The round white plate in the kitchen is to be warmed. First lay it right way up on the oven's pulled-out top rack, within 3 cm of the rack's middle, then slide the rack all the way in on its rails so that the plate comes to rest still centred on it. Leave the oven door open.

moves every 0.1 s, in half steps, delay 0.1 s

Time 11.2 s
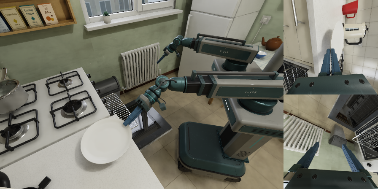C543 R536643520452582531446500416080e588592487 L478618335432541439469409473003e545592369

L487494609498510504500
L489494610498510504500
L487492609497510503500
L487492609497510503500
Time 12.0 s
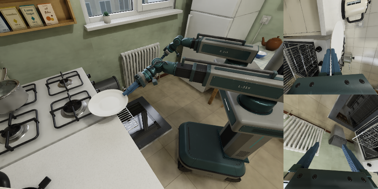C543 R536643520452582531446500416080e588592487 L472618382424541449466409477003e542592402

L488492612498510504500
L489492610498510504500
L490492613498510504500
L491492611497508503500
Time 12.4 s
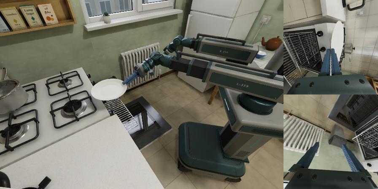C543 R536643520452582531446500416080e588592487 L469617405421540454465409480003e540592420

L491492611497510503500
L491494611498510504500
L492492609500510504500
L492492609498508504500
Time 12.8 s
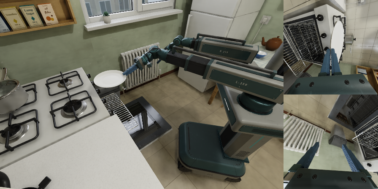C543 R536643520452582531446500416080e588592487 L466617429418540459464409482003e538592438

L492492603498508504500
L495492586498508504500
R501496498 L496492568498506504500
L499492545498504504500
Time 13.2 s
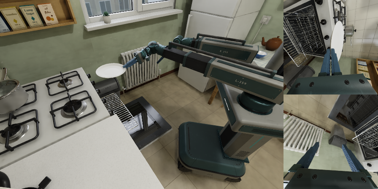C543 R536643520452582531446500416080e588592487 L464617448416540463463408484003e536592455

L499492528
L502492512
hold
hold
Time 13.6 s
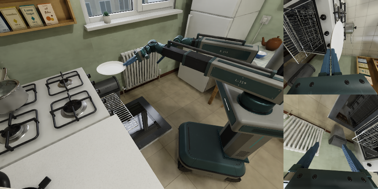C543 R536643520452582531446500416080e588592487 L464617455416540464463408485003e535592461

L501494498
R503500499 L501496498
R503506499 L501502498
R501514498e500518500 L503510499e503518497
R501520498e500524500 L503518499e503524497
R501528498e500530500 L503524499e503530497
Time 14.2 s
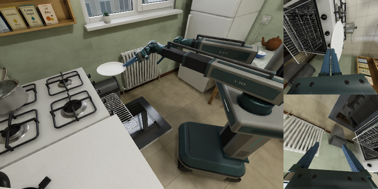C543 R536645520452582531446500416080e588594487 L464619455416540464463408485003e535594461

R503534499e500538500 L502530496e502538496
R503540499e499542502 L502536496e502542496
R503546499e497544501 L503542499e501544498
R501554498e494546504 L503550499e501546498
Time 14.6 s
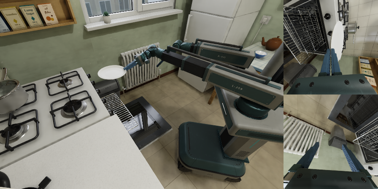C543 R536653520452582531446500416080e588602487 L464627455416540464463408485003e535602461

R501554498e494546504 L503550499e499546497
R501550498e497546501 L501546498e501546498
R503550499e500544500 L503542499e501544498
R503548499e500544500 L503542499e503544499
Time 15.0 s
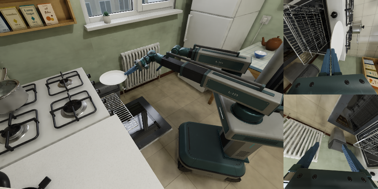C543 R536664520453583530446500416080e587612487 L464638455416542465461409484003e535612461

R503550499e499544502 L503544499e501544498
R501550498e499544502 L501544498e501544498
R501550498e497546501 L501542498e501546498
R501550498e500544500 L501542498e501544498
